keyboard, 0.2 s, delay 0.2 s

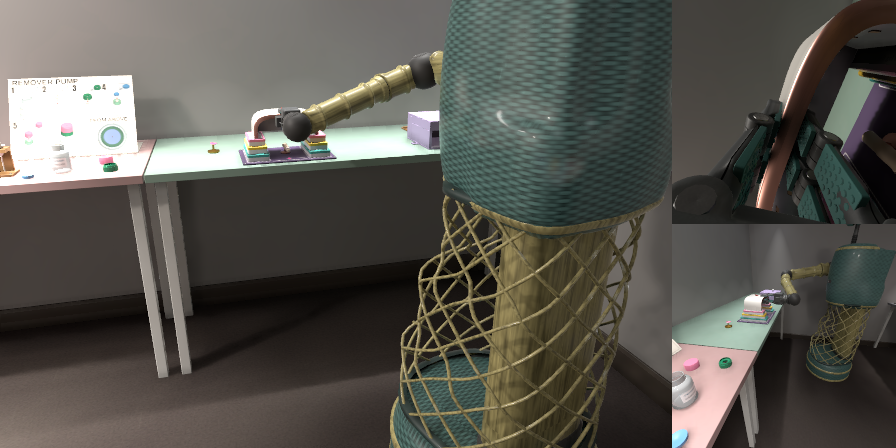R -174 285 1775, -23 0 97, 0 100 0, 16. Base. Camera 1233, 0 36 93, 100 1 0

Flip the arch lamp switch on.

> z23
